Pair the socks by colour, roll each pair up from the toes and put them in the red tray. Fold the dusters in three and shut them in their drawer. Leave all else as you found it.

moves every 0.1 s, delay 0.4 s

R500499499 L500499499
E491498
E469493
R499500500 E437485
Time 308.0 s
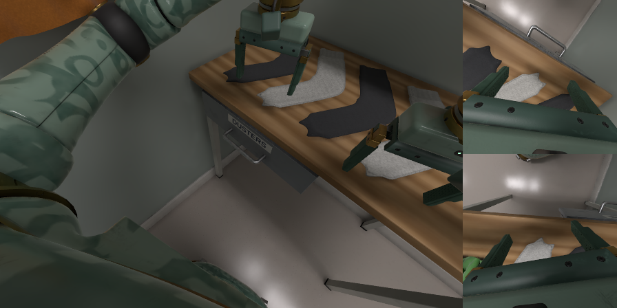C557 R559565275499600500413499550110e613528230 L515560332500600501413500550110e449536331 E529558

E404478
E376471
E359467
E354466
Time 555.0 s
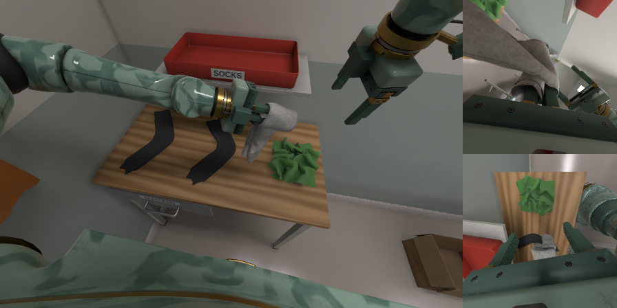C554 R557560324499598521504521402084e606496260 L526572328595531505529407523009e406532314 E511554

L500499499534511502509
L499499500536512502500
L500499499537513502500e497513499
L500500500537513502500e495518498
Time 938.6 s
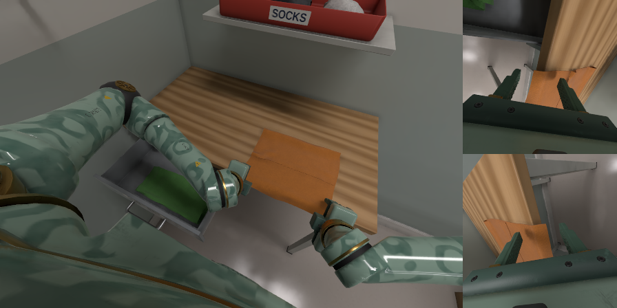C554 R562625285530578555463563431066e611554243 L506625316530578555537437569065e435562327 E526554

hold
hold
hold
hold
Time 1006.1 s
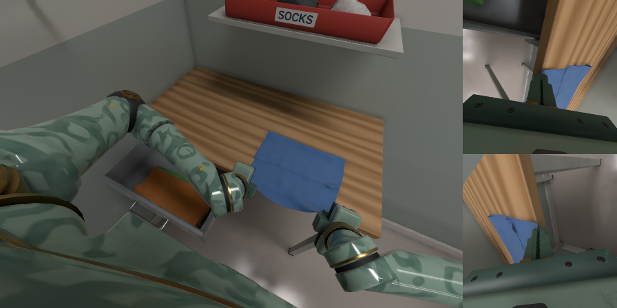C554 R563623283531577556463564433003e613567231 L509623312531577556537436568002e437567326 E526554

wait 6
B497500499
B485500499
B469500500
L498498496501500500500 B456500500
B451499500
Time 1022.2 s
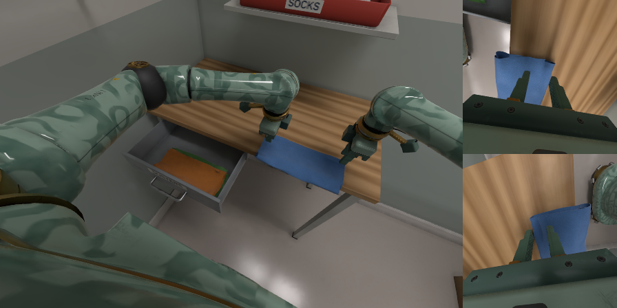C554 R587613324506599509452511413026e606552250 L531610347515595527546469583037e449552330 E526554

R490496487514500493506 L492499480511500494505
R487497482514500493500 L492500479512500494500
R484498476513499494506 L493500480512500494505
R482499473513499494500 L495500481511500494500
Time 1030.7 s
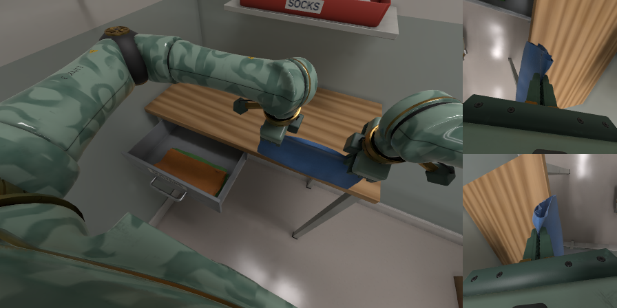C554 R570589306519591536456541420003e615539241 L528589328520591536543459580004e449539332 E526554

hold
hold
hold
B500500501
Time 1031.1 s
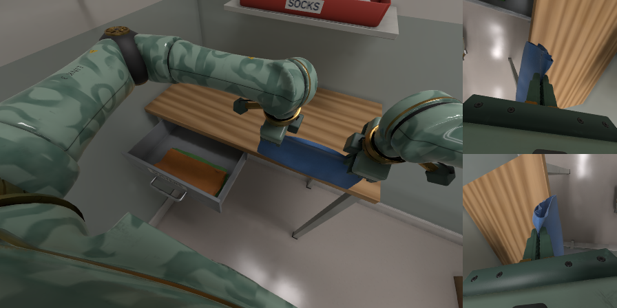C554 R570589306519591536456541420003e615539241 L528589328520591536543459580004e449539332 E526554

B501499508
B503497519
L499500500 B504494533
B506492545
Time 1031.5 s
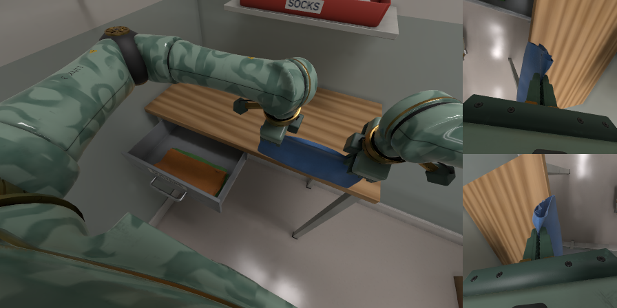C554 R570589306519591536456541420003e615539241 L528589328520591536543459580004e449539332 E526554

B507490556
R500499500 B508489565
B510488572
B511487576
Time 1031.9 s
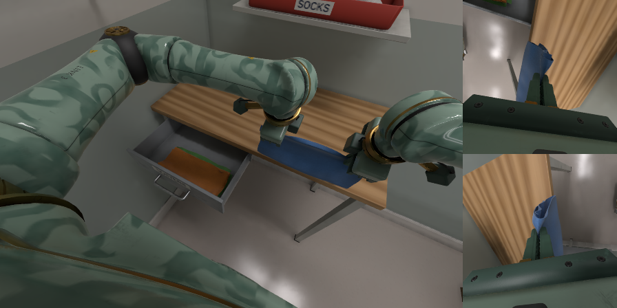C554 R570589305519591536456541420003e615539243 L528589328520591536543459580004e447539331 E526554

B510487578
B510487577
B510488573
B509489568
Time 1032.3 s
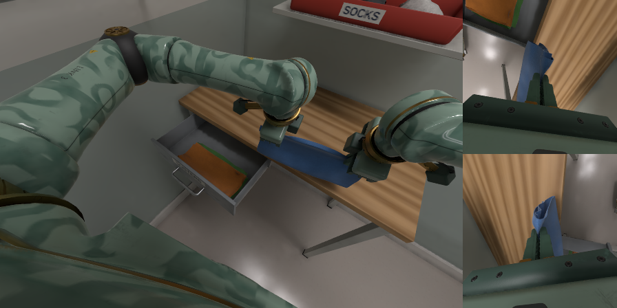C554 R570589306519591536456541420003e615539245 L528589328520591536543459580004e446539331 E526554

B508490560
B507491550
B505494537
B503496524
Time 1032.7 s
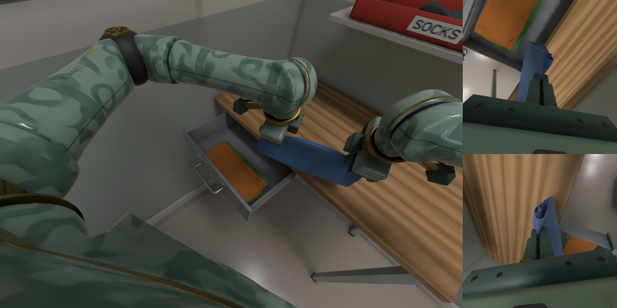C554 R570589306519591536456541420003e615539244 L528589328520591536543459580004e446539331 E526554

B501498511
hold
hold
hold
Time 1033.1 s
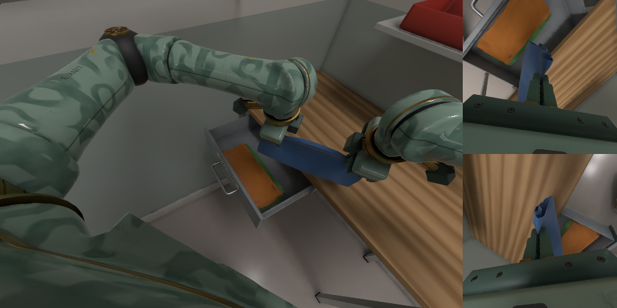C554 R570589306519591536456541420003e615539241 L528589328520591536543459580004e448539331 E526554

hold
hold
R498500501500501500500 L499499503500501500500
R495500503499502499500 L497499507500503501500
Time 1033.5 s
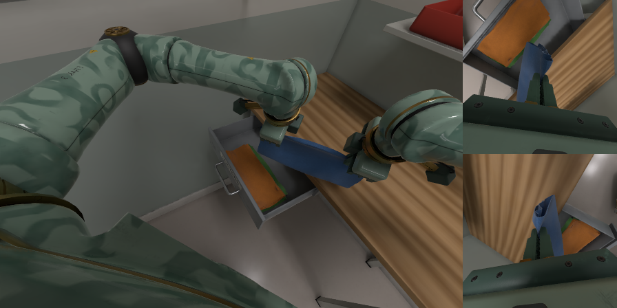C554 R570589306519591536456541420003e615539241 L528589328520591536543459580004e449539332 E526554

R492500505499504499500 L495500511499505501500
R490500505499506500500 L495500514498506501500
R488500506498507501500 L495500517498507501500
R487500508498508502500 L494500520498508501500
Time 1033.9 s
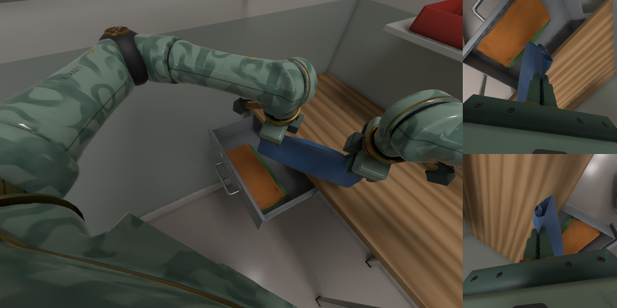C554 R569589306520591536455541421003e614538242 L528589329520591536545459580004e448540332 E526554

R485501510498509502500 L493501522498509501500
R483502510498510502500 L493503523498509501500
R483503510497510502500 L494503524498510502500
R483503510497511502500 L495503524497511503500
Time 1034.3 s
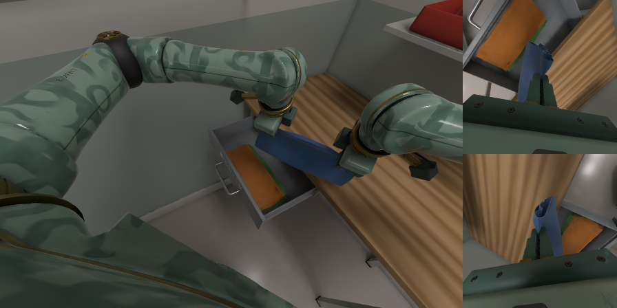C554 R565589309522592532448539424003e609536249 L526589336522593531553462576004e442542332 E526554

R483504509497511503500 L496504523497511503500
R484505508497510503500 L497505521498510503500
R486506507497510503500 L498506519498510503500
R487507507498510504500 L499507518498510503500
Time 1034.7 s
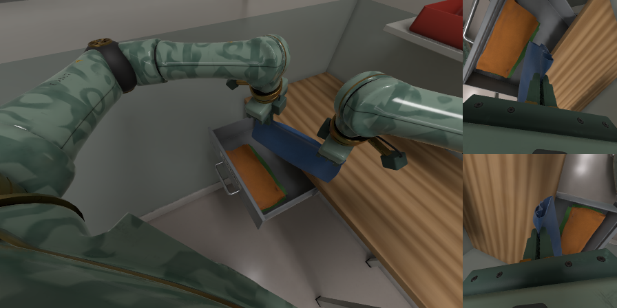C554 R558591314523594525436534431003e601534258 L524591346523594524564466569004e439544332 E526554

R486511506498511504500 L500511518497511504500
R487516506497511504500 L502516517497511504500
R488520506497510505500 L503520516498510504500
R489523505498509505500 L503523514499509504500
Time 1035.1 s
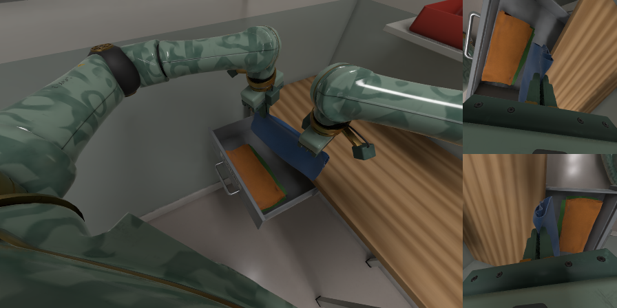C554 R552593317522596517425528441003e594534263 L523593355522596517576472559004e440547331 E526554

R492525503498507505500 L502524509499507504500
R496525501498505504500 L501525505499505504500
R499526501499502504500 L501525503499502504500
R500527500499500503500 L501526501499500504500
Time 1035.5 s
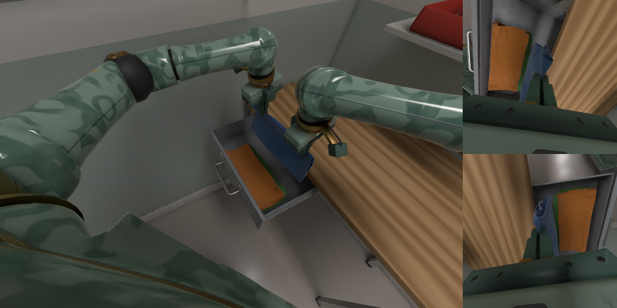C554 R547601320518598509415520452003e588539267 L524601362518598509585480548004e447550330 E526554

R502529500499500503500 L501528501499500503500
R501529500499500503500 L501529500499500502500
R500528499499500503500 L500528499499500502500
R498527497499499503500 L498526498499500503500
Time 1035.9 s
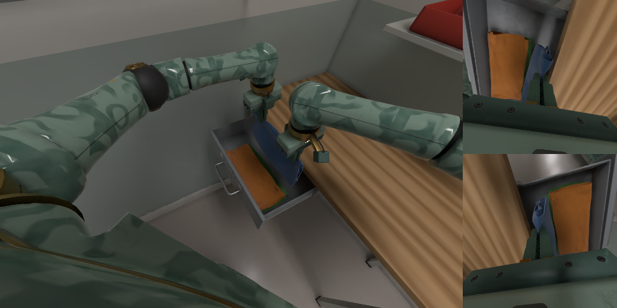C554 R545612322513599506411514457003e586547267 L524612364513599506589486543004e454555328 E526554

R491524494499499503500 L491523495499500504500
R484521491499500504500 L483520492499500504500
R480519489498500504500 L480518490498500503500
R480518489498500504500 L479518490498500504500
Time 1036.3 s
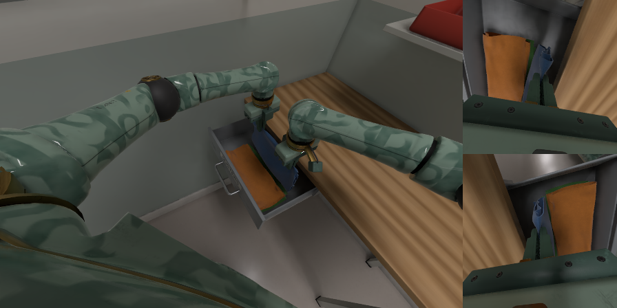C554 R545624322509600504410510457003e585555266 L525624364509600503590491543004e458560326 E526554

R482517490498500504500 L481517490498500504500
R483516490498500504500 L483516491498500504500
R484514491499500503500 L484514492498500503500
R485513492499500503500 L485512493499500503500
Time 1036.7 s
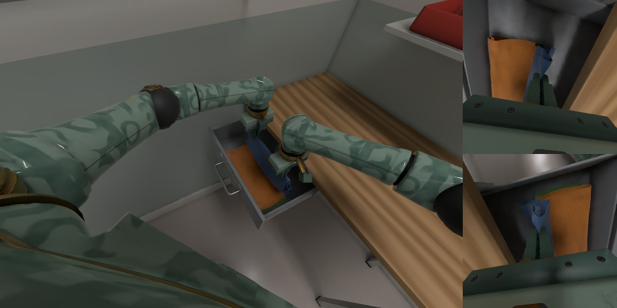C554 R539633318504600501410504456003e582561265 L518633361504600501590496544004e454565325 E526554

R488510493 L487511493499500503500
R490509494499500502500 L490509494
R492506495499500502500 L492506496499500501500
R494504496 L494504497499500501500
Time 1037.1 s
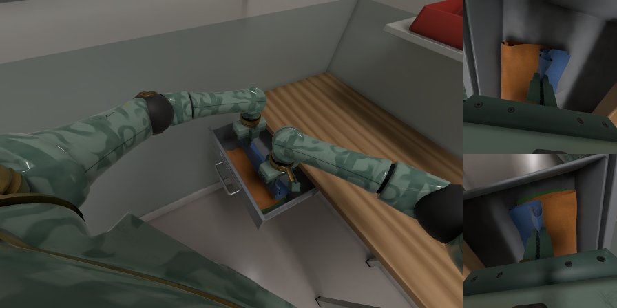C554 R532640315499600499410499457003e579566265 L511640358499600499590502544004e450567325 E526554

R497502498 L497502498
hold
hold
hold
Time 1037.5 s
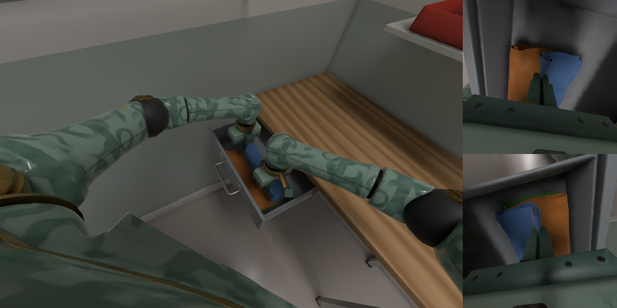C554 R528643313496600498410495457003e577569264 L507643356496600498590504544004e447569324 E526554

R498503498501500497500 L497503499502500497500
R495506496503500494500 L494507498504500494500
R492506495504500493500 L491507497505500493500
R492504496504499494500 L492504497504500494500e478501499
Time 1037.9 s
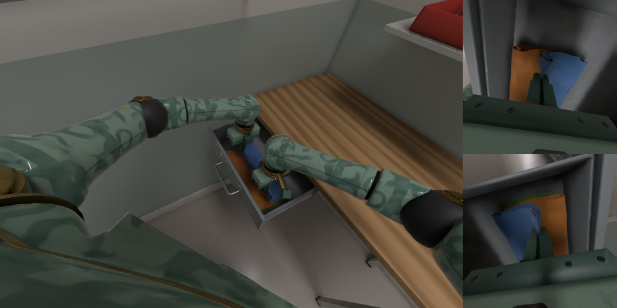C554 R527644313496600498410495456003e577569264 L506644355496600497590505544004e447569324 E526554

L496502498502500496500e487499500
R499501499501500499500
R500500499
L499499500
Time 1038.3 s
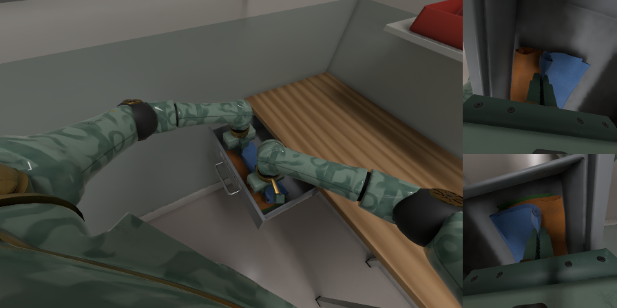C554 R525646312505600503410505456003e574569265 L504646354504600503590495544004e439571324 E526554

hold
R500499499500500500510 L499499500501500500511
hold
R499499499499500499512 L499499499500500500517
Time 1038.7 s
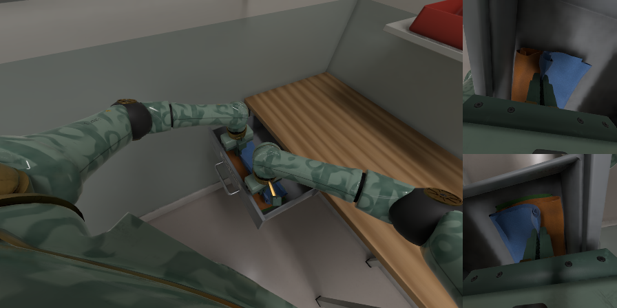C554 R524647311506600503410507456003e573569266 L503647354506600503590493544004e437571324 E526554

R497499498 L498499498
R496498498 L497499498
R497496498 L497497498
R497494498499500501500 L497494498499500501500
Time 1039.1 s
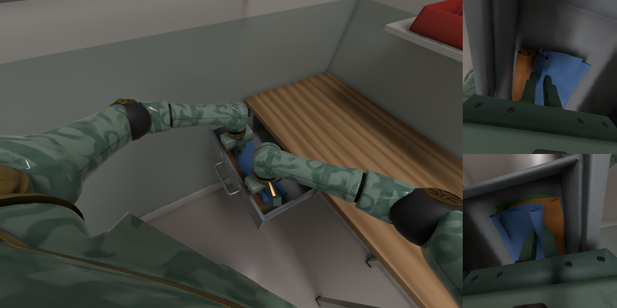C554 R524647311506600503410507456025e573569266 L503647354506600504590493544026e437570324 E526554

R497490498499500502500 L497489498499500502500
R498487498499500502500 L497486498499500502500
R500481499499501502500 L499481499499500502500
R500476500500500501503 L501476500499500501503
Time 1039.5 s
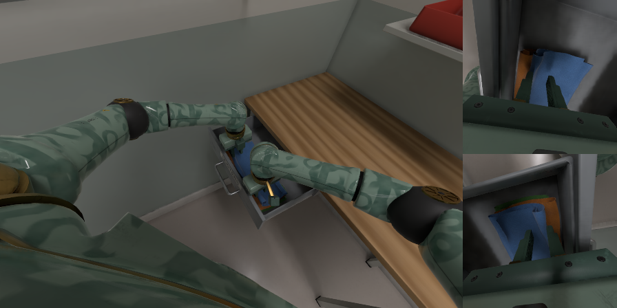C554 R523645310506600502410506456025e572569266 L502645354506600503590494544026e435570324 E526554

R503471502500500499500 L503470501500500500500
R507466503500500498503 L506465502501500498504
R511462505501500497500 L510461505502500497500
R513461506503500495500 L514460506502500495500
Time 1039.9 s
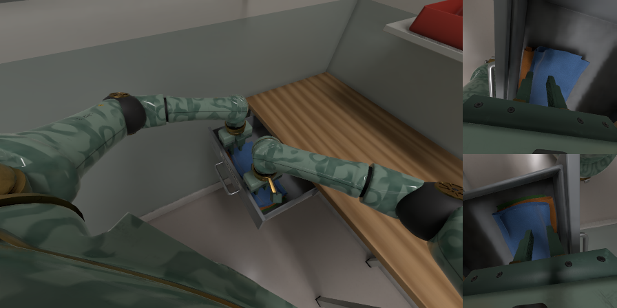C554 R522638310503600502410504456027e575565267 L502638353503600502590496544026e435566326 E526554

R514461507503500493500 L515461507503500494500
R515464507503500493500 L514464507503500494500
R512471506502500495500 L511470506502500495500
R509479504501500496500 L509478504501501497500
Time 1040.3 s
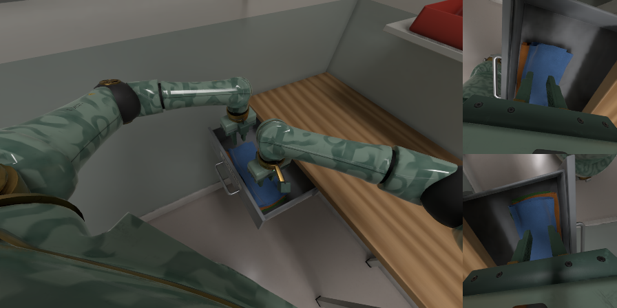C554 R526622312508600504411509456030e579554269 L505622355508600504590491544030e433559328 E526554

R505488502 L505488502501500498500
R501495501
hold
hold
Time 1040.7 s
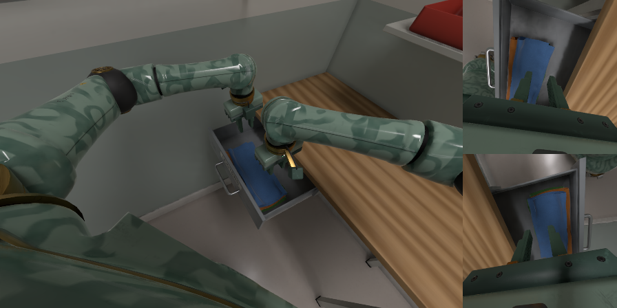C554 R531610315515599507412517457030e581544270 L510610358515599507589483543030e434554330 E526554

R503498497 L496500497
R506497494500499500503 L492501494500500500497
R510495490501498500500 L487502490
R513493487501497500503 L483504488
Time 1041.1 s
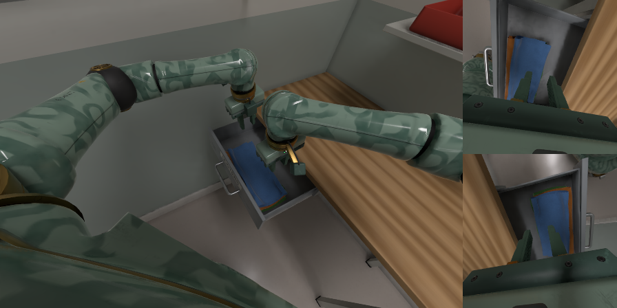C554 R532609315516598507412517456030e580543271 L511609358516598508588482543030e434554330 E526554

R515492485500496500500 L480506485
R517492484500496499503 L478507483500500499495
R519492483500496499500 L478508482
R519493483500496499500 L479509482500501499497
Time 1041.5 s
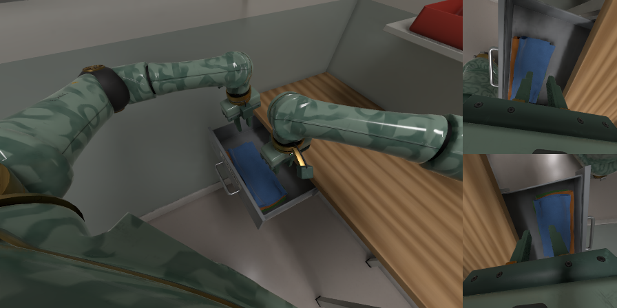C554 R535607311516598509413518454036e586542268 L506610354516598508588482543027e428555329 E526554

R519493483500496500500e521499485 L479510481
R519494483500495500504 L479511480500500499497
R520494483500494499500 L480512480
R520494484500494499500 L483513480500500498497
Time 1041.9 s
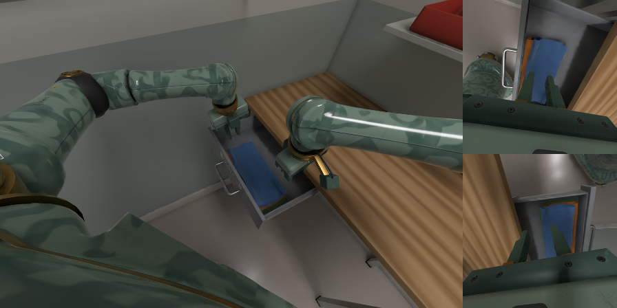C554 R543603304516598510416519449039e595539263 L497613347517598509588481543019e417556326 E526554

R520494484500495499500 L487517481501500498500
R520495484500495500504 L490520484501500498497
R520495484499495500500 L494523486
R520496484499494499500 L498525488500500499500
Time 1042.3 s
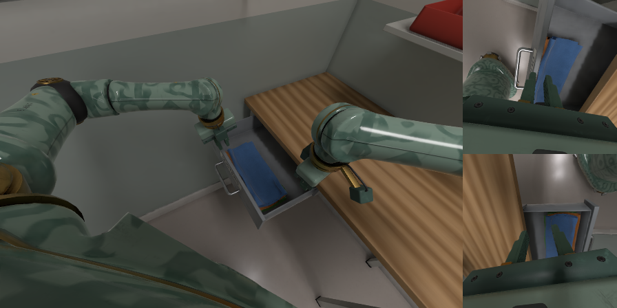C554 R551601297516598512421520443043e604538255 L488618339519598509588479543013e407557321 E526554

R518496485500495499500 L501524491501500499500
R516497487500496500503 L503521495501500498500
R512498490500497500500 L505516498
R508499493500498499500 L504512499e505504501
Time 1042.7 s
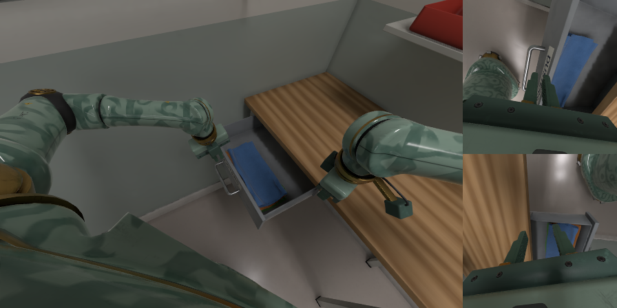C554 R559599290515598514426520436047e612537246 L486628333521597510587477542010e404562318 E526554

R504499496500499499500 L502506499
hold
L500499500
hold
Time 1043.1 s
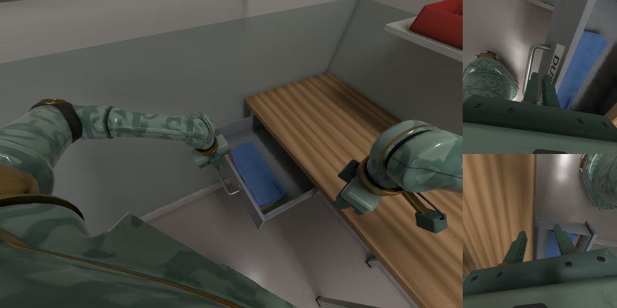C554 R565598286515598515429521433050e616537239 L487636332523597511587475542010e405565317 E526554

R500500500
hold
R500500500
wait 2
L504500502
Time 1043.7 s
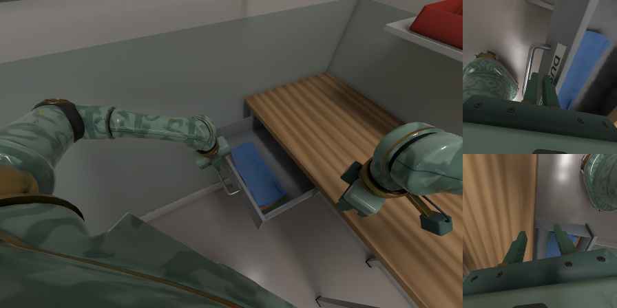C554 R565598286515598515429521433050e616537238 L487636332523597511587475542010e405565317 E526554

L507501503501500499500
L510501504
L511500505501500498500
L513500507501500498500
L516500508502500497500
L519500510502500497500
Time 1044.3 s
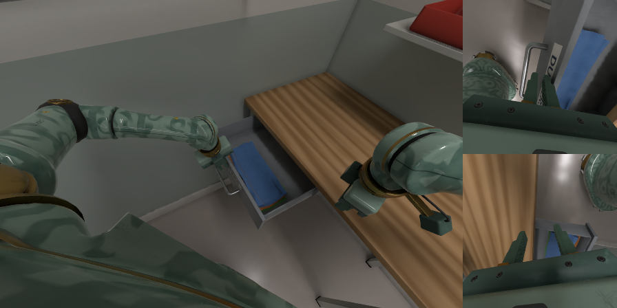C554 R565598286515598515429521433050e616537238 L490637333524597512587474542009e407566318 E526554

L521500510502500497500
L523500511502500496500
L524500512502500496500
L525500512502500496500
